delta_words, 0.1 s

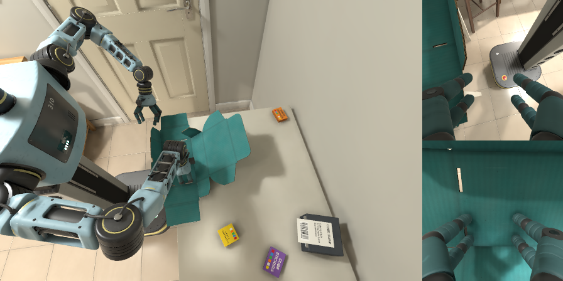R -156 842 305, 0 100 0, -18 0 98, 58, tips 19 -38 131, 19 37 131, -19 37 131, -19 -37 131. L -352 827 569, -7 81 -58, -99 1 13, 58, tips 18 37 131, 19 -37 131, -19 -37 131, -19 37 131. Base. Camera 1659, -5 88 48, 100 6 0

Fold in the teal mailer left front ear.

R left 1 down 9 near 1 ccw 1 open 6t500498500i500504501m500502500r500501500 L left 24 down 1 near 34 cw 5 open 1t500500500i500500500m500500500r500501500 B500500500
